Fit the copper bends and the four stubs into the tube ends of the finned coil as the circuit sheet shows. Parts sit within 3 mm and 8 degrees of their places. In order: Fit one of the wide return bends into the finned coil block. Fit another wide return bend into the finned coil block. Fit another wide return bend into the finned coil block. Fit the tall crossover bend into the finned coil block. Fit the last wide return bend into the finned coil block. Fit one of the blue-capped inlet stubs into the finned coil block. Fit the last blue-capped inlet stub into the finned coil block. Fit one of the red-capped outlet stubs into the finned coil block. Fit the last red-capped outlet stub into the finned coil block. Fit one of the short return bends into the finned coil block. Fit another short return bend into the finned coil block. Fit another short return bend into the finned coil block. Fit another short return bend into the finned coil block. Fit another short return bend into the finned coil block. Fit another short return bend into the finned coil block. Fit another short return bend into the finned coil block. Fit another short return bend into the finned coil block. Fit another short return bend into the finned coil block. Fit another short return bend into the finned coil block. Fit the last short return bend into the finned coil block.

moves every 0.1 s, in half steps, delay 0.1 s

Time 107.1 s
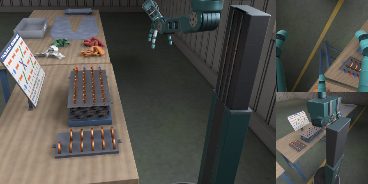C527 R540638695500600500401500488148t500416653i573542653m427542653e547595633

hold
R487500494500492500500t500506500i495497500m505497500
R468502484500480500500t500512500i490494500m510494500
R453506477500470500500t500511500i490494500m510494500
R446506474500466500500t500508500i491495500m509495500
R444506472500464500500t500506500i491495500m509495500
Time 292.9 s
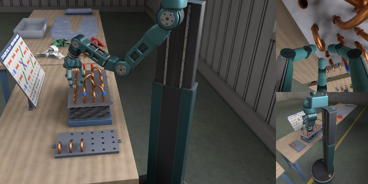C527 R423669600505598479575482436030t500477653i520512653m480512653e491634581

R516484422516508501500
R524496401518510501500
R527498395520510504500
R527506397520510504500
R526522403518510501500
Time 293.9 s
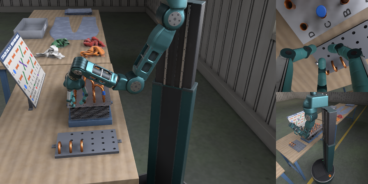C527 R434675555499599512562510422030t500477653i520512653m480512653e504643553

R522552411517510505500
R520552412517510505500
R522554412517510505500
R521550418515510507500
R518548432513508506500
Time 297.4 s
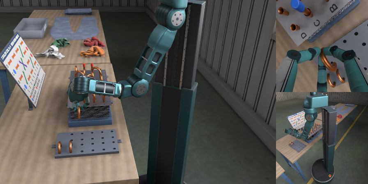C527 R437675554494593537549535420007t500488652i510506652m490506652e507643547

R480436590
R477444593
R476460597
R478472602
R477476606
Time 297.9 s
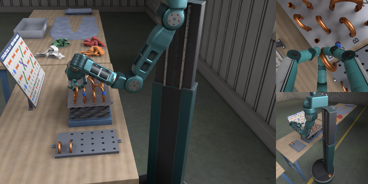C527 R431662577494593537549535420007t500488652i510506652m490506652e502642555

R475480607
R477484608
R477488608
R477494608
R476508601
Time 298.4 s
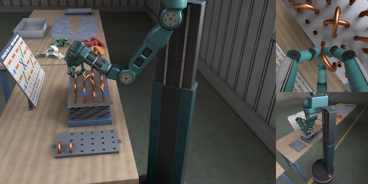C527 R425657607494593537549535420007t500488652i510506652m490506652e496639567

R479524592
R482534578
R485538562
R490536545
R493530529
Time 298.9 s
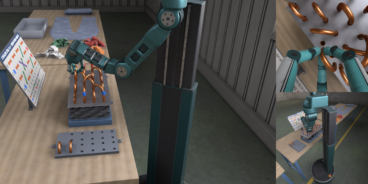C527 R419664632494593537549535420007t500488652i510506652m490506652e492635578

R495518515
R497508506
R500502500
hold
hold
R501506496500500498500
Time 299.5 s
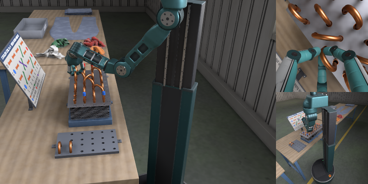C527 R418668635493593537548536420007t500488652i510506652m490506652e492635580

R501514494501502494500
R501520496
R500522498
R500524498
R502520500
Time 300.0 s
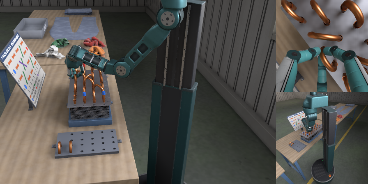C527 R418672634496593538549535420007t500488652i510506652m490506652e491634580

R502512500
hold
hold
Rt500505498i494496497m506496497
Rt500501500i499500500m500500501
R500500500t500499500i501500500m499500500
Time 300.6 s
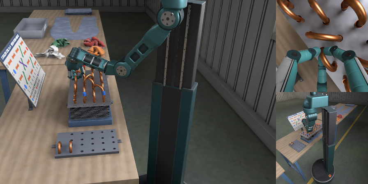C527 R418674634496593538549535420007t500488652i510506652m490506652e492635579

Rt500498500i501501500m499501500
Rt500498499i502501499m498501499
Rt500498499i502501499m498501499
Rt500492500i507504500m492504500
Ri507504501
hold
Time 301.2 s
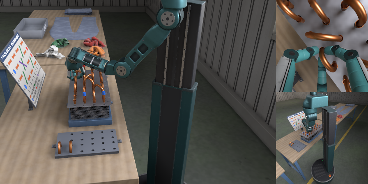C527 R418675634496593538549535420014t500484652i513507651m487507651e492635580

Ri503502501
R498488498
R494464491m499501500
R494452479
R497458463496500501500
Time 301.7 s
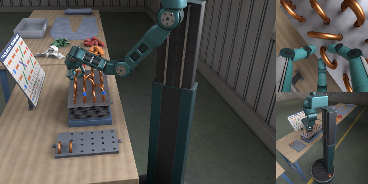C527 R417671634496593538549535420029t500477652i520511653m480511652e491634579

R503470440494502501500
R509482414494504501500
R514492399493504503500
R513496395491504503500
R513502395492504501500
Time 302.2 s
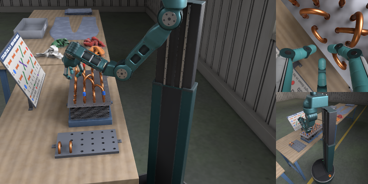C527 R419664615495594533546532417029t500477652i520511653m480512652e492636572

R513508395492504501500
R513514395492504501500
R513516397489504502500
R512520399489504502500
R514526399492504501500
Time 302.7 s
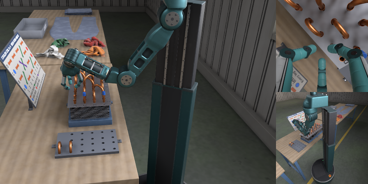C527 R422666586494596526543526414029t500477652i520511653m480512652e495639561

R514536401492504501500
R511544404492504501500
R510548408491504503500
R510548408489504502500
R513550407490504500500
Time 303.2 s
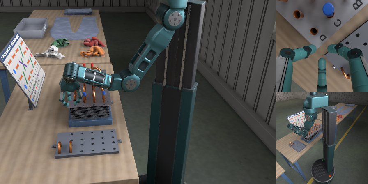C527 R426676559493598520539521410029t500477652i520511653m480512652e498639551

R513550407492504501500
R512550409491504503500
R510550408489504502500
R510548412489504502500
R512546425492504501500
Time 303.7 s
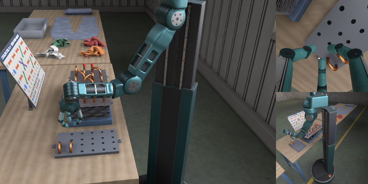C527 R430690533492599512535514407029t500477652i520511653m480512652e498637541

R510546447494502501500
R507550473
R506546491
R504538501
R502524502
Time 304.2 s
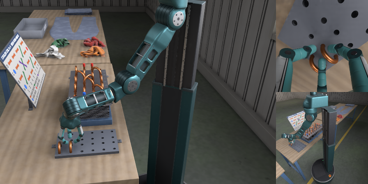C527 R432702521492599508533510406029t500477652i520511653m480512652e497634535

R500510502
hold
R500500500
hold
Rt500504500i496497500m504498500
hold
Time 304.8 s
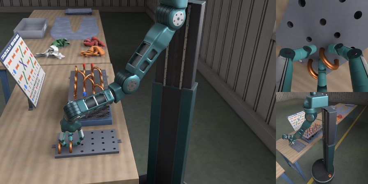C527 R432707521492599508533510406029t500477652i520511653m480512652e496633535

Rt500504500i495497500m504498500
Rt500504500i495497500m504498500
Rt500504500i495497500m504498500
Rt500504500i495497499m504498500
Rt500504500i495497499m504498500
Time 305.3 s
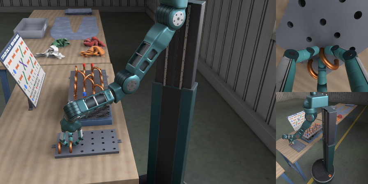C527 R432707521492599508533510406014t500484652i512507653m486508652e496633535

Rt500504500i495497500m504498500
Rt500502500i500500501m501500500
Rt500503498i495497497m505497497
Rt500507496i490494493m510494494
Rt500510494i486492490m514492491
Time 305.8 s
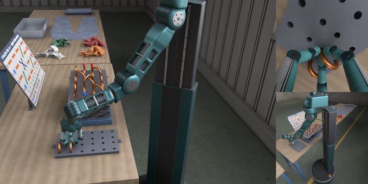C527 R432707521492599508533510406008t500487652i510505653m488507652e496633535

R500486502t500509495i487493491m513492492
R499464506
R502446521i488493493
R508438546
R508436567
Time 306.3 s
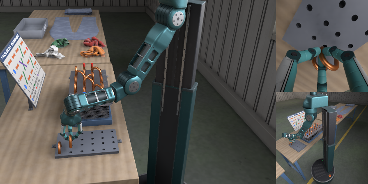C527 R432698524492599507533510406007t500488651i509505652m489506652e498636537

R508434579
R509434583
R509434583
R510434581
R510434581502500498500
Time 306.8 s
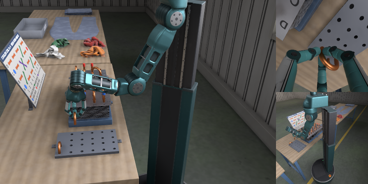C527 R435680546491599507534509406007t500488651i509505652m489506652e504642548

R509434583
R509434583500500498500
R509436583
R509440583
R510452589502502498500
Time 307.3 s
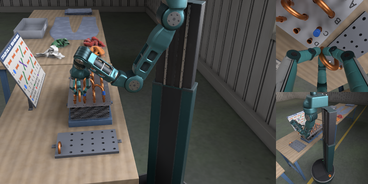C527 R437662569492599507534509406007t500488651i509505652m489506652e503643557

R509468597
R510480601
R512484604500500498500
R512486604
R512486604
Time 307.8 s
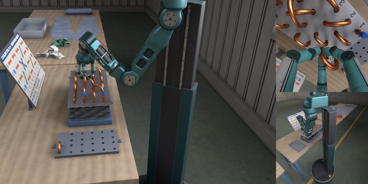C527 R440655596494600507533509406007t500488651i509505652m489506652e500641568

R512488604
R512488604
R512494604
R512500604
R514506604502500498500
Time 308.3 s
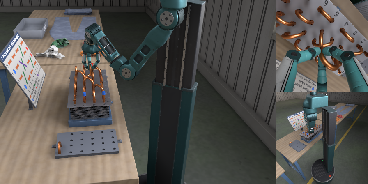C527 R443652622494600507533509406007t500488651i509505652m489506652e499639582

R514508604
R512510604
R512510604
R512510604
R512512604
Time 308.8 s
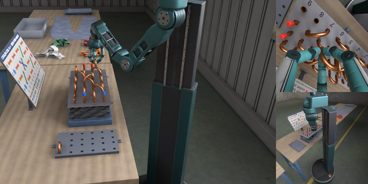C527 R446655651495600507534509406007t500488651i509505652m489506652e499634596

R510518593502500500500
R509530577
R506540558
R505546541
R501542527502500500500
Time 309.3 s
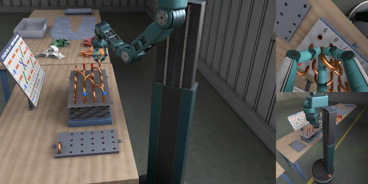C527 R448663675496600508534509406007t500488651i509505652m489506652e500628608

R501536516
R500522510
R499510504
hold
hold
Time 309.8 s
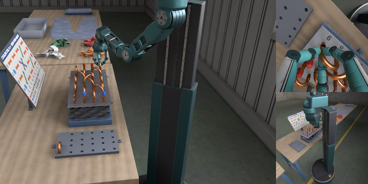C527 R449669679496600508534509406007t500488651i509505652m489506652e501627610

hold
R503504496502502502500
R503512496
R502518498502502502500
R500520498
R500524498
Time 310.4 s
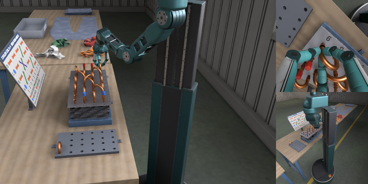C527 R449672679494599509532511406007t500488651i509505652m489506652e502628609

R500522500
R500512500
Rt500508496i487492492m512493493
hold
hold
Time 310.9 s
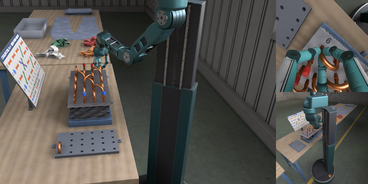C527 R449676678494599510532511406007t500488651i509505652m489506652e502629608

Rt500504498i494496496m506496497
Rt500501500i500500501m501500500
Rt500499500i501500500m499500500
Rt500498500i501501500m499501500
Rt500498499i502501499m498501499
Rt500498500m498501500
Rt500492500i509505500m493504500
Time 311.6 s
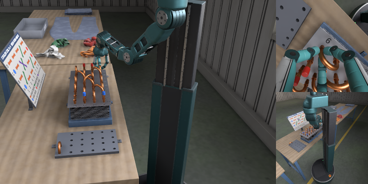C527 R449676678494599509532511406011t500485651i511506652m487508652e502629608

Rt500493501
hold
Rm498501501
R498486500
R496462497t500499500
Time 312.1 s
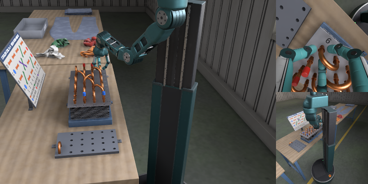C527 R449676678494599509532511406028t500478652i519511652m480511652e502629608

R494446487498498500500
R492446468496494499500i501500500
R488452443496492497500
R484460418496490497500
R483470401494488497500
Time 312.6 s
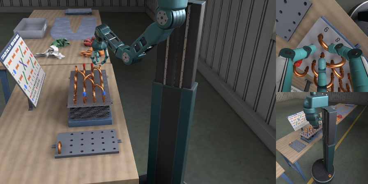C527 R447665674494599508535510407029t500477652i520511652m480511653e500629606

R482482395494488497500
R480490395494488497500
R480492395492488497500
R482490395492488497500
R482490395492488497500
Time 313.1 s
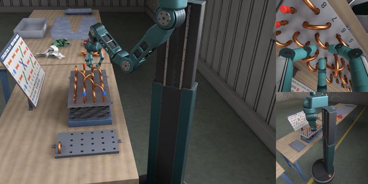C527 R442658643496600503546505411029t500477652i520512652m480511653e499635594

R481494393492488499500
R481500393494488499500
R482506395494488497500
R482510395492488499500
R482512397492488499500
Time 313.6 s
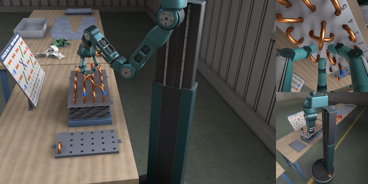C527 R438657614497600498556500417029t500477652i520512652m480511653e498639581

R482514397494488499500
R482514395494488499500
R482514395494488499500
R482516397494488499500
R482522399492488499500
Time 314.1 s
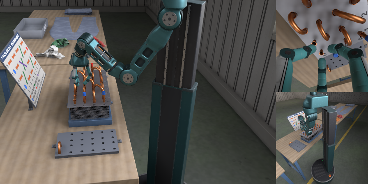C527 R433661588499600493564495423029t500477652i520512652m480511653e498641570

R481530401492488501500
R483540403494488501500
R484548406494488501500
R484548408494488501500
R484548408494488501500
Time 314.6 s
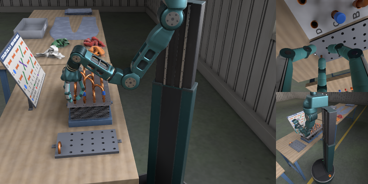C527 R429669561501599487572491431029t500477652i520512652m480511653e499641560

R484548408494488501500
R484548406492488501500
R483548405492488501500
R482548407493488503500
R484548408493488503500
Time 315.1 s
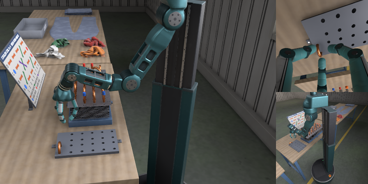C527 R424684532503598481580486442029t500477652i520512652m480511653e498639551

R485548412493490503500
R488544423493490503500
R492546442496492501500
R498550465
R502548486498500502500
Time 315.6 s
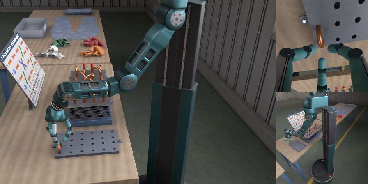C527 R421697510504597477586484451030t500477652i520512652m480511653e493634542

R503538494
R502524498
hold
hold
hold
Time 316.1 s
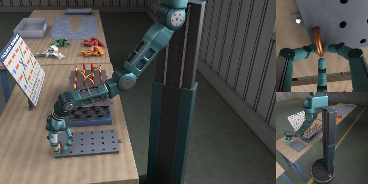C527 R422706508504597476586484451030t500477652i520512652m480511653e493633541

R500500502t500504500i496498500m505497499
R499502504500498500500m505497499
Rt500504500m504497500
Rt500504500i496498500m503498500
Rt500504500i496498500m504498500
Rt500504500i496498500m504498500
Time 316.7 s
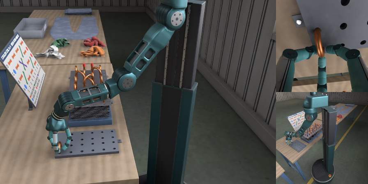C527 R422706508504597476586485452019t500482652i516509652m485509652e493633541

Rt500504500i496498500m504498500
Rt500504500i496498500m504498500
Rt500504500i496498500m504498500
Rt500501499i498499499m502499499
Rt500505497i493496495m507496495
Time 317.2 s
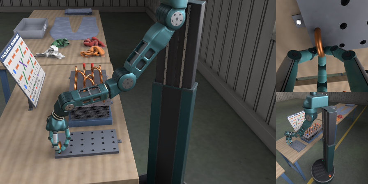C527 R422706508504597476586485452009t500487653i512507653m489506653e493633541

Rt500509495i488493492m512493492
Rt500510495i487492492m513492492
R500496500
R501476504i488493493
R502454511
